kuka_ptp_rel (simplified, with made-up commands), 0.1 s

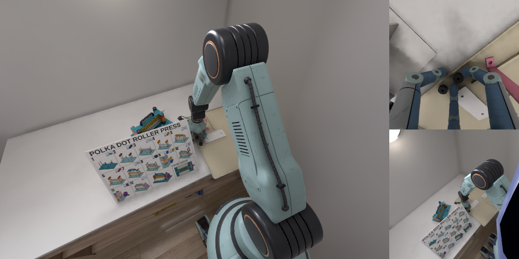R joints 5 39 110 7 27 64, 445 -28 24, -2 5 -100, 25 -97 -5, 35, tips 0 -26 147, 22 13 146, -22 12 146. Torso joints 290. Base. Head -26 54. Camera 37 178 732, 52 -25 -81, -44 -90 0

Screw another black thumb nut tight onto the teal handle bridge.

GRIP(35.5)
